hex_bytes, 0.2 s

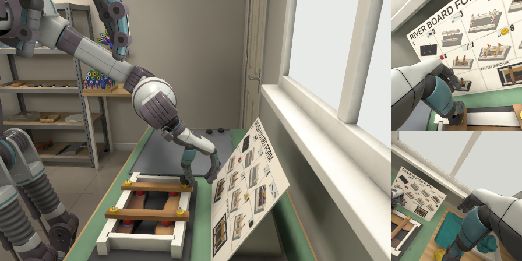R -179 30 419, 0 100 0, 100 0 -5, 119, tips 21 -14 152, 30 130 154, 6 130 155. L 9 451 755, -2 100 0, -95 -2 -31, 34, tips 23 -33 153, 34 -88 155, 9 -88 155. Base. Camera 561, 0 36 93, 100 1 0

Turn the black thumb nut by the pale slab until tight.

80080080080080080000080080080080080080080080080075F921805800800800A997F6811801800800800800800800800800800
